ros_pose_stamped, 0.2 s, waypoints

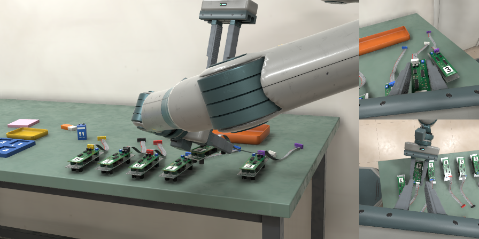R 657 100 242, 3 34 -94, 100 -10 0, 30. L 651 113 66, -10 -86 -50, -99 12 0, 39. Camera 44 1191 446, 54 -81 -24, -84 -54 -4
right_pose: {position: {x: 0.6566, y: 0.1004, z: 0.2416}, orientation: {x: -0.730, y: -0.661, z: -0.128, w: 0.118}}
right_gripper: {position: 0.0302}
left_pose: {position: {x: 0.6513, y: 0.1133, z: 0.0657}, orientation: {x: 0.575, y: -0.647, z: 0.332, w: 0.374}}
left_gripper: {position: 0.0392}

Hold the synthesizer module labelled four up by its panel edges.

right_pose: {position: {x: 0.6566, y: 0.1006, z: 0.2416}, orientation: {x: -0.730, y: -0.661, z: -0.128, w: 0.118}}
left_pose: {position: {x: 0.6509, y: 0.1135, z: 0.1695}, orientation: {x: 0.571, y: -0.653, z: 0.330, w: 0.374}}
left_gripper: {position: 0.0294}
